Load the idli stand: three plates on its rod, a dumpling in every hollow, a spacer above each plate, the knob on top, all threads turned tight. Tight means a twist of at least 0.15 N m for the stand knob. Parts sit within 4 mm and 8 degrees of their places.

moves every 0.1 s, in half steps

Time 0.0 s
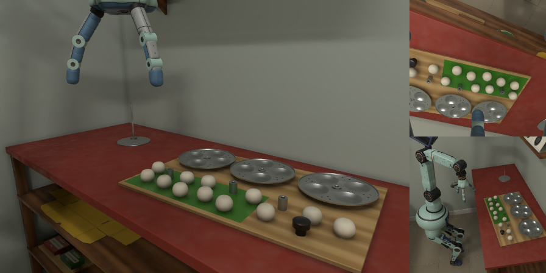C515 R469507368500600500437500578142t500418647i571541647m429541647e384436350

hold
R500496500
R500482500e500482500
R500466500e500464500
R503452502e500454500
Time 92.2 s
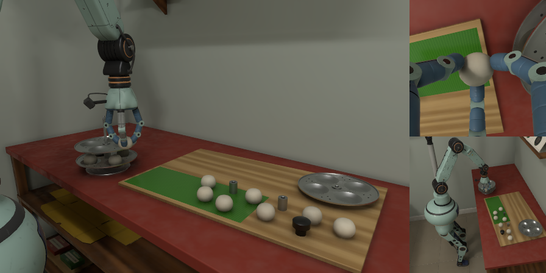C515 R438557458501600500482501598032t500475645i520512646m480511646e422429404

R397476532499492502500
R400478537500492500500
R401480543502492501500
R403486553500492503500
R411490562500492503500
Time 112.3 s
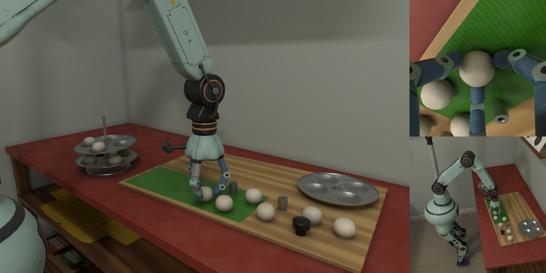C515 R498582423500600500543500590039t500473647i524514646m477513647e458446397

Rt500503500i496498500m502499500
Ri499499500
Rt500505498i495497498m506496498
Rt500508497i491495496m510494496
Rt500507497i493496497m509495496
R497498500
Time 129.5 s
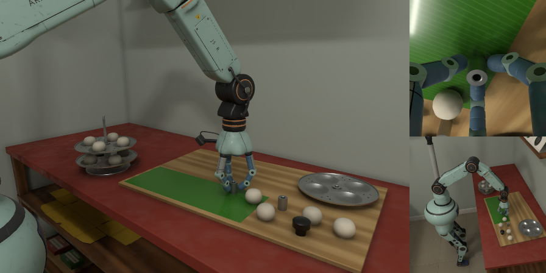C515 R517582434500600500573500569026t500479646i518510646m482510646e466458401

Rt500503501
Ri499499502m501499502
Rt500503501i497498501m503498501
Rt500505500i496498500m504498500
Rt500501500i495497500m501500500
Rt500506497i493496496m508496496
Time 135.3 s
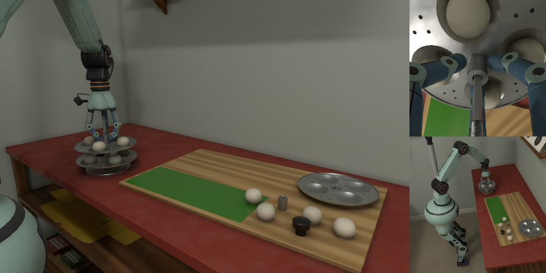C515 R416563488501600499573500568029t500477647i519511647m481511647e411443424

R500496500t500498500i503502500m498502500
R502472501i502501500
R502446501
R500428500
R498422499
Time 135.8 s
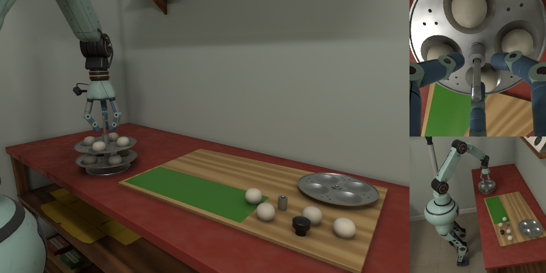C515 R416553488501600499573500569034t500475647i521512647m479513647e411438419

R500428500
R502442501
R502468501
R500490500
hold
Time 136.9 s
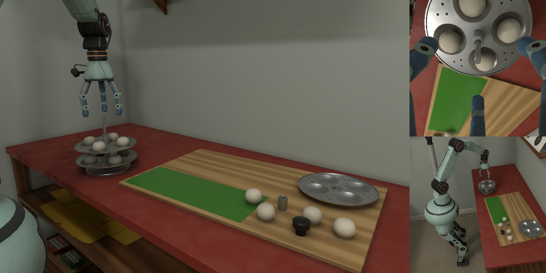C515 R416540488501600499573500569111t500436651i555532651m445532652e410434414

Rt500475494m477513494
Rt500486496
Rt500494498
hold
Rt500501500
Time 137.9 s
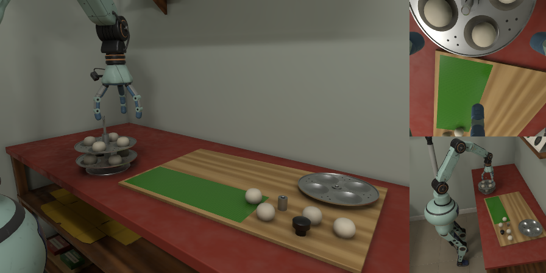C515 R434544484501600499582500557117t500433647i557533647m443533647e416434413

R604524474501528498500t500505500i491495500m510494500
R603524475501528498500t500506500i490495500m511494500
R603522475501528498500t500507500i491495500m510494500
R601524477501528498500t500508500i491495500m510494500
R601526477501526498500t500508500i490494499m510494497
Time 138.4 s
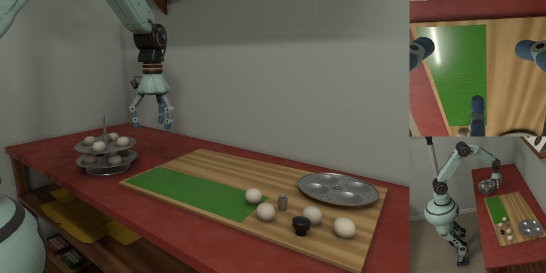C515 R463550478501600500594499533089t500443647i544526647m458524647e429438413

R601526477501526498500t500508500i490494496m510494493
R601526477500528497500t500509500i490494492m510494490
R600526478500528497500t500509500i488493487m511494489
R601526477501528498500t500511495i490494489m510494492
R604526477501528498500t500512491i491495493m503498495
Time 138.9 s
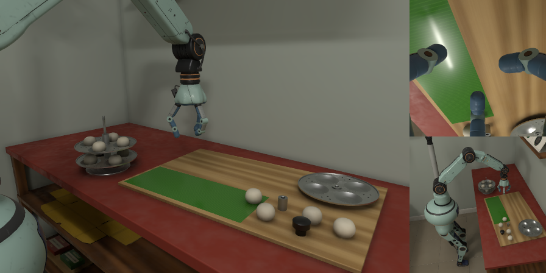C515 R491558472501600500600499507053t500457644i527516634m474515634e444447413

R603526478501526498500t500511488i497498497m502499498
R603528478501526498500t500513490i497498499m502499499
R603528478501528498500t500509495i499499500m501500500
R601526477501528498500t500502502i495497498m505498498
R603526478503528497500t500494504i499500500m501499500
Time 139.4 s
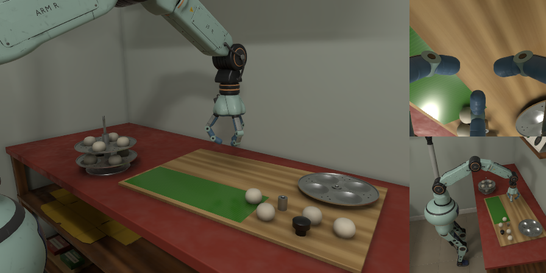C515 R519565466501600500598499481039t500470635i522513632m477514632e460463413

R603526478503528497500t500498499
R603526478501528498500t500503496i502501501m499500501
R596524480501524498500
R582522482501518498500t500504498
R556514489501512498500
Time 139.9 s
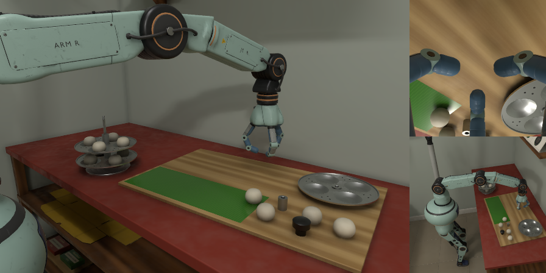C515 R544571461501600501592499460039t500472632i523513632m477513632e474489410

R525506495
Rt500501500
R499500502501500498500
hold
hold
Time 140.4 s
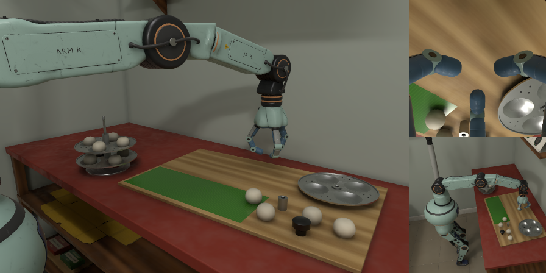C515 R546571461502600502591499459038t500473632i523513632m477513632e475494409

hold
B500499500
B500495500
B501489500
B502483500
R504500498 B502478500
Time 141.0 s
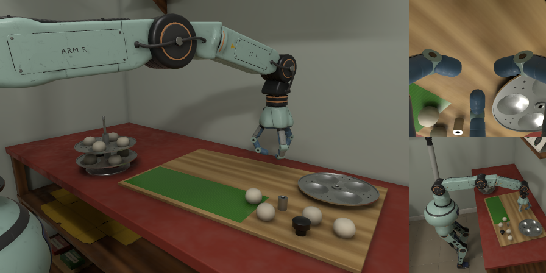C515 R550571458502600502591499459038t500473632i523513632m477513632e479494407

B502474500
B502471499
B502468499
B503465500
B503464500
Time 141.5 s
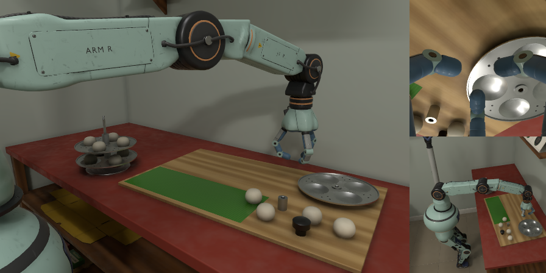C515 R564571447502600502591499459038t500473632i523513632m477513632e492494397

B503465500
B503466499
B502468499
B502470500
B502473500
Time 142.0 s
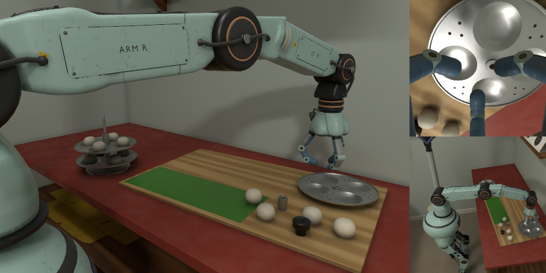C515 R579571436502600502591499459038t500473632i523513632m477513632e507494385

B502478500
B501483500
B501488500
B501494500
hold
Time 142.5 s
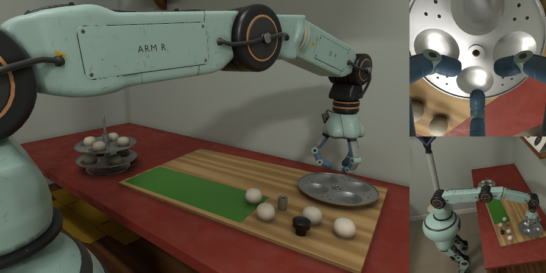C515 R585571432502600502591499459038t500473632i523513632m477513632e513494380

hold
hold
hold
hold
hold
hold
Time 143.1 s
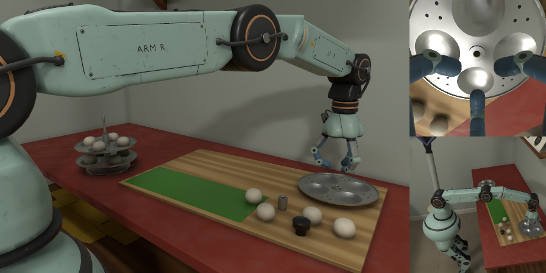C515 R584571432502600502591499459038t500473632i523513632m477513632e513494380

Rt500498502i502501502m498501502
Rt500488509i512507510m488507510
Rt500468516i529517516m471517516
Rt500454513i539523513m461523513
Rt500462506i536521505m464521505
Rt500475499
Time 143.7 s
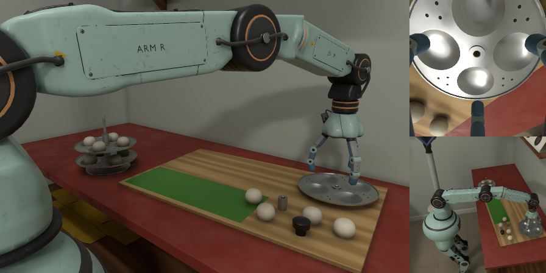C515 R584571432502600502591499459124t500430649i560535649m439535649e513494380

Rt500488498i511506498m489506498
hold
Rt500497499
R484498507500502500500t500512500i490494500m510494500
R451494519500506500500
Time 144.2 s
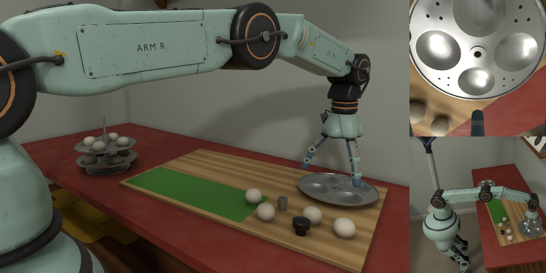C515 R583571432502600502591499458142t500420647i569540647m430540647e513492381

R422490530500508500500t500511499i491495499m509495499
R403488534500510500500t500507499i492496499m508496499
R396488539499512502500t500505499i491495499m509495499
R398486541499514502500t500505500i490494500m510495500
R396488539500514503500t500505500i490494500m510494500
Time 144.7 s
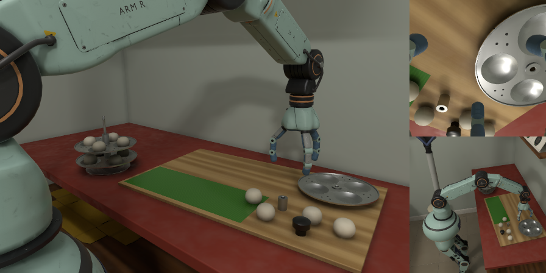C515 R558568442503600501586499449109t500435646i553531647m447531647e500469386

R396486539500514503500t500507500i490494500m511494500
R396486539499514502500t500508500i490494500m510494500
R398486541499512502500t500508500i490494500m510494500
R398486541500512503500t500508500i490494500m510494500
R398486541500514503500t500508500i490494500m510494500
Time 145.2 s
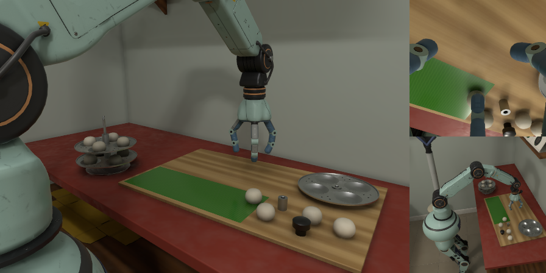C515 R529565452502600501579499439080t500446647i539523647m461523647e485457391

R398486541499514502500t500508500i491495500m509495500
R399488542499512502500t500511500i496497500m505497500
R398488541502512501500t500512500i497498500m503498500
R398486541502512501500t500508500i499500500
R399486539499514502500t500503499i493496498m507496498
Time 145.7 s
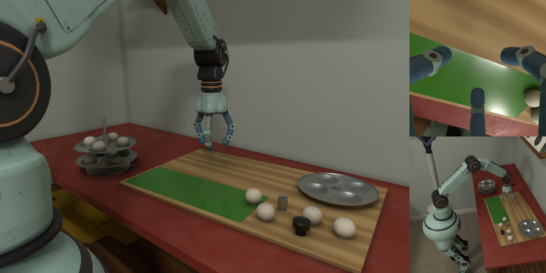C515 R501561463501600501571500429058t500461647i531518647m469518647e471451395

R398488541499514502500t500504500i499500500m501500500
R398488541499512502500t500505499i494496498m506496498
R399488539500512503500t500503501i502501501m497502501
R399488539502514501500
R396488539500514500500
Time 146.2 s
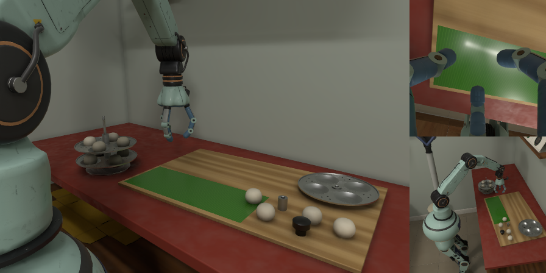C515 R472557473501600501561500421051t500465647i529516646m471516646e457450399

R396490539499512502500
R398492541500512503500
R399494539502514501500
R397492538500514500500
R403494534500512500500
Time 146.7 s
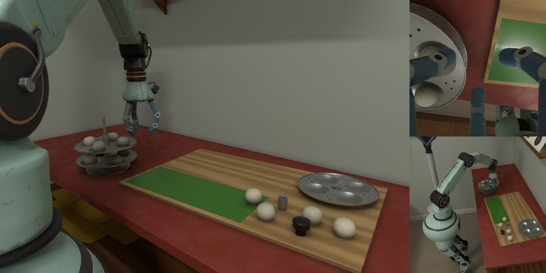C515 R443555483501600500550500414054t500465647i530517647m470518647e443455405

R416496530500510503500
R442498520500506503500
R474498510
hold
hold
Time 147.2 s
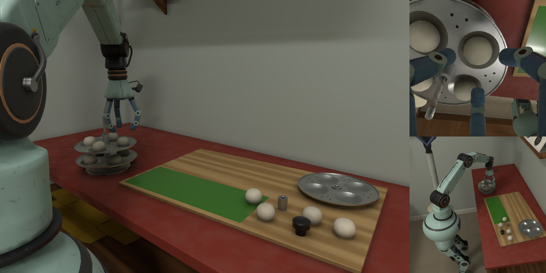C515 R430554487500600500546500411054t500465647i530517647m470518647e437458407

R500528500504498498500t500502500i499499500m501499500
R500554500508496496500t500505498i494497498m506497498
R500554500t500503500i498499500m503498500
R500538500t500504499i496498499m504498499
R500522500t500499501i501501501m499501501
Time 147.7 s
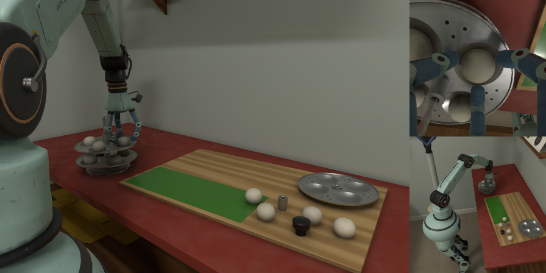C515 R430565488501600503547502412046t500469646i527515646m473516646e436461409

Rt500499500m500500501
Rt500499500
Rt500505500i496498500m504497500
Rt500505500m505497500
Ri496497500m505497500
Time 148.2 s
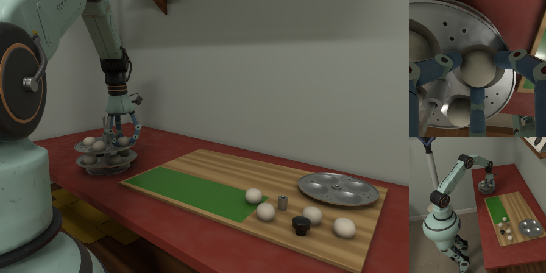C515 R430566488501600504547503412039t500472647i524514647m476514647e436461409

Rt500505500i496497500m505497500
Rt500505500i496497500m505497500
Rt500501500i499500500m502499499
Rt500503498i495497497m506497497
Rt500506497i490495496m510494495
Rt500509497i488493495m512493495
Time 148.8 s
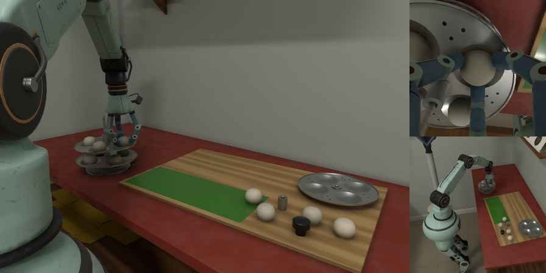C515 R430565488501600504547503412035t500474646i522513646m479512647e436461409

R500496497496500502500t500508497i489494496
R500492497492500504500
R500494497490500502500t500508497
R500500497490500502500
R498506499i491495496
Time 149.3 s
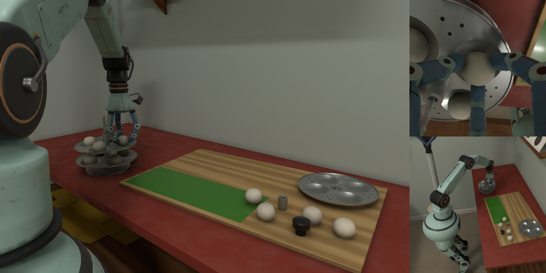C515 R430564487499600497548498412032t500475646i521512646m480512646e437464411

R500508500t500506498i493496497m507495497
Rt500502499i498499499m502498499
Rt500499500i501501500m499501500
Rt500497500i503502500m497502500
Rt500495500i505503500m495503500
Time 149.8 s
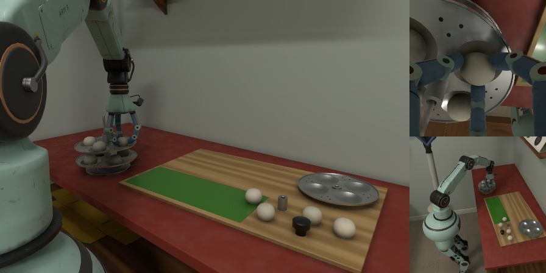C515 R430565487499600496547497412035t500473646i522513646m479513646e437465411

Rt500493500i506503500m493504500
Rt500496500m495503500
hold
R500496500t500498500i503502500m497501500
R500478500
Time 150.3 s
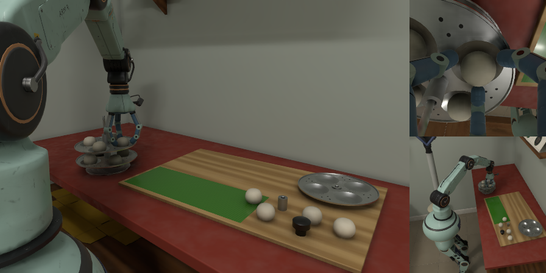C515 R430565487499600496547497412048t500468646i528516646m472516646e437465411

R500456500503500500500
R498448499504500498500
R500452497505500497500
R500472500504500498500
R500490500
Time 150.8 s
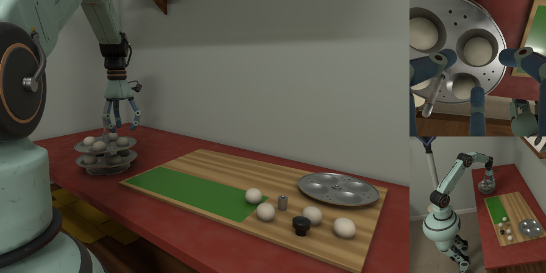C515 R430554487500600500547500412052t500466646i530517646m471517647e437457407

hold
hold
Rt500498501i502501501m498501501
Rt500486504i512507504m488507504
Rt500470504i527515504m473516504
Rt500463501i534520501m465521500
